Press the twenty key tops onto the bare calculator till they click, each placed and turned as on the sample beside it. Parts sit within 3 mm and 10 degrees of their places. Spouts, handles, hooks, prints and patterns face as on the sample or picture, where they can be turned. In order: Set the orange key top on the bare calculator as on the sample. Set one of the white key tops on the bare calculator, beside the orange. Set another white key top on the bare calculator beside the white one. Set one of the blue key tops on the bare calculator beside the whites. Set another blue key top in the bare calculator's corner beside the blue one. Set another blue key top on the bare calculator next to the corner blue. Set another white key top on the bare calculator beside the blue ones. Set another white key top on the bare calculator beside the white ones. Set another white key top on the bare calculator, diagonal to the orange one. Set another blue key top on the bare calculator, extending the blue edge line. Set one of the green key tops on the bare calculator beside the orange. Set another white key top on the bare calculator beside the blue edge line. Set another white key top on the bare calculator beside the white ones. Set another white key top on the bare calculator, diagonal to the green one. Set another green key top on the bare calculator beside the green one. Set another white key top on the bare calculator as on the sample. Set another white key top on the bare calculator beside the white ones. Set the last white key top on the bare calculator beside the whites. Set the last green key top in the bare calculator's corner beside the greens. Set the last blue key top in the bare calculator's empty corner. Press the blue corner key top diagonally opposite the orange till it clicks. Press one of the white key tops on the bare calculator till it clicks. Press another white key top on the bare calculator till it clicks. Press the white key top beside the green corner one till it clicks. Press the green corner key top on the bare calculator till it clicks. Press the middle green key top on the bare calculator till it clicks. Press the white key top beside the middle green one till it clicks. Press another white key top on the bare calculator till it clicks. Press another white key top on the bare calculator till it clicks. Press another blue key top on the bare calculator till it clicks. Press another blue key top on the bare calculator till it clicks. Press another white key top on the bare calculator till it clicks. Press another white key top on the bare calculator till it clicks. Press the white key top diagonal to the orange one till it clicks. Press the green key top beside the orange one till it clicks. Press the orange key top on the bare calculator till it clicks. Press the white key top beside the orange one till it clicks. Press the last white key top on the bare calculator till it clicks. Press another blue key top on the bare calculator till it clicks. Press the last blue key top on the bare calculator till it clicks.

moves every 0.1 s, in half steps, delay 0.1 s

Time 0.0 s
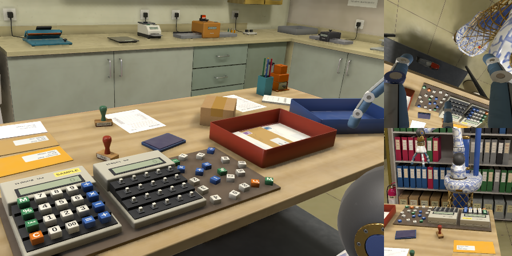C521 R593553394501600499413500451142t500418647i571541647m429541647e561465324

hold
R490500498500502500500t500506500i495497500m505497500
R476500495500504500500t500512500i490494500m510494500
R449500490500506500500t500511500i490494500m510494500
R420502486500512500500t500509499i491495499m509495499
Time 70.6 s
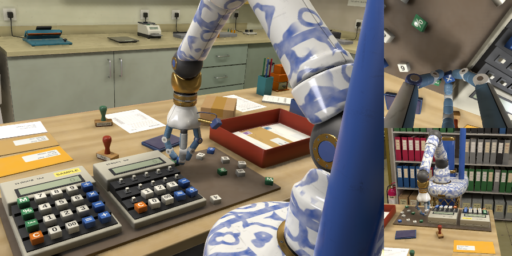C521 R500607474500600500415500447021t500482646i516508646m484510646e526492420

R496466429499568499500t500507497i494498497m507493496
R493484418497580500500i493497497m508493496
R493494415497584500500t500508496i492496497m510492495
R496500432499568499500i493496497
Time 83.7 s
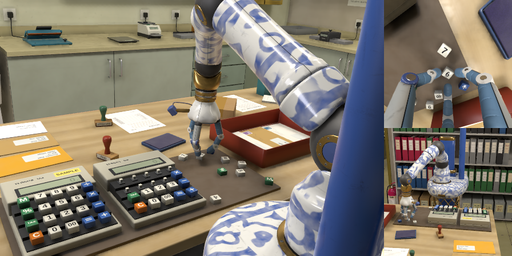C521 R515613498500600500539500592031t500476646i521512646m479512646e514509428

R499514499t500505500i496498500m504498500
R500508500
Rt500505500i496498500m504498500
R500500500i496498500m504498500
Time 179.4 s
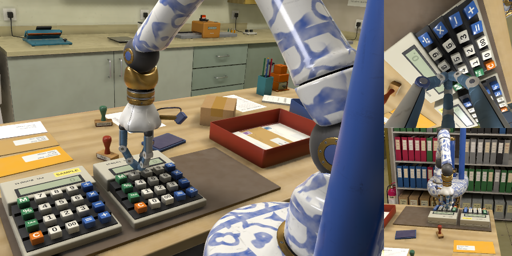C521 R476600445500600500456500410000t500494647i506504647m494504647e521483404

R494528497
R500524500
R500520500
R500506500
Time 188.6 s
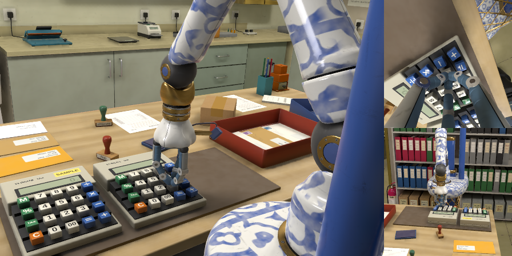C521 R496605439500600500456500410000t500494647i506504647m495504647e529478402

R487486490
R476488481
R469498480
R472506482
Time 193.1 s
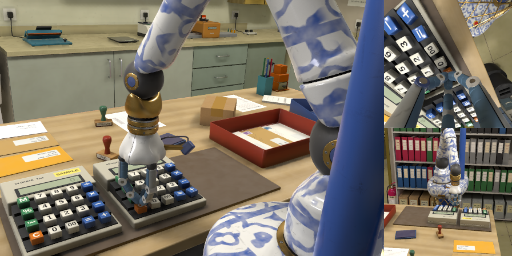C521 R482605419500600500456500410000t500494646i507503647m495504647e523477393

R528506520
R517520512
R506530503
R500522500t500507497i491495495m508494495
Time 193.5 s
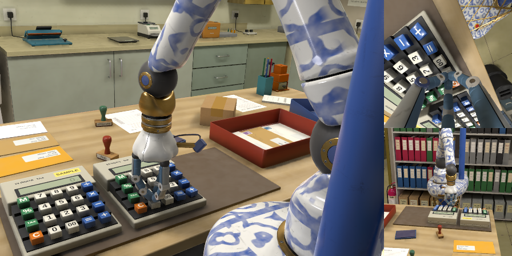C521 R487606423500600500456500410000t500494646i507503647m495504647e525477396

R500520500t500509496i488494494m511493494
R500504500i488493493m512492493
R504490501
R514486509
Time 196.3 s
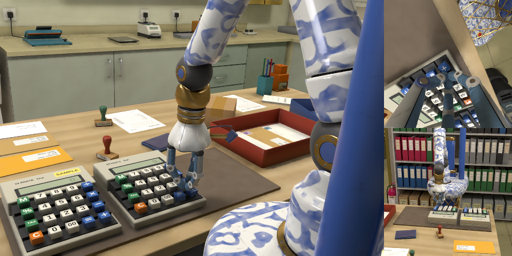C521 R505605435500600500456500410000t500494647i507504647m495504647e535475400

R506524503e483510511
R500520500e481510507
R500522500e487510510
Re490510513
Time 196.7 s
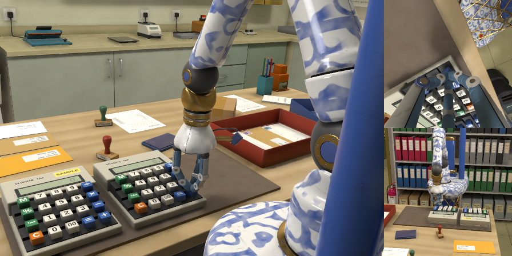C521 R507607436500600500456500410000t500494647i507504647m495504647e534476402

hold
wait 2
R500504500
R500488497
R490480487
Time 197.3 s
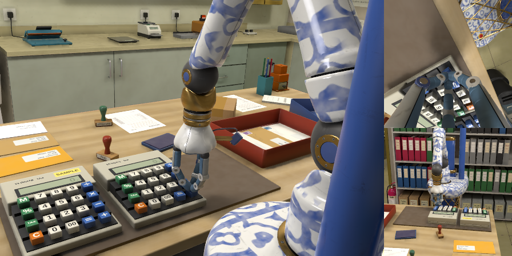C521 R507607437500600500456500410000t500494647i507504647m495504647e534476401

R477474473t500509495i488493493m511492493
R454462452t500502497i494497495m505496495
R436446431t500490499i506504499m493503499
R424438415t500484500i514509500m484508500
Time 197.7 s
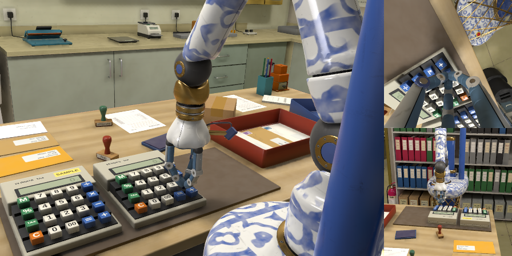C521 R502601431500600500456500410000t500493647i507503647m494504647e535473395

R418436409t500484501i515509501m485509501
R417434408i511506501
R423434414m495503500
R438442432t500498500
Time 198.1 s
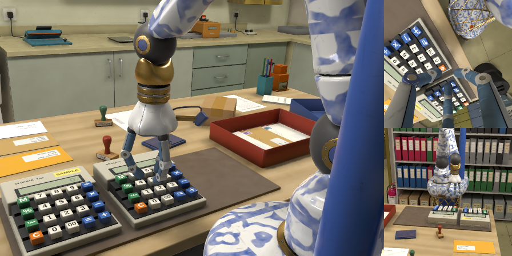C521 R484587412500600501456501410031t500476647i520512646m480512647e537469383

R456456454
R476478475
R492498491
hold
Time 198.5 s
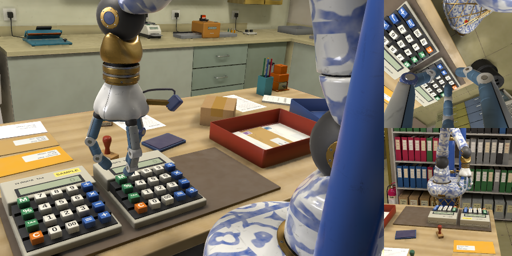C521 R474577401500600501456501410035t500474647i522513647m478513646e537468379

hold
hold
hold
hold
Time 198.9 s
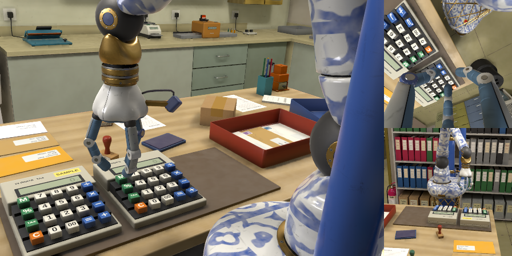C521 R473578401500600500456500410035t500474647i522513647m478513646e537468379

hold
hold
hold
hold
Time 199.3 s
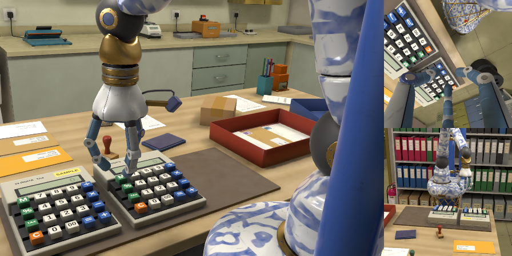C521 R473578401500600500456500410035t500474647i522513647m478513646e537468379

hold
hold
hold
hold
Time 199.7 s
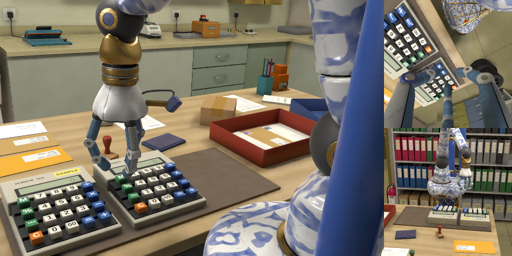C521 R473578401500600500456500410035t500474647i522513647m478513646e537468379

done
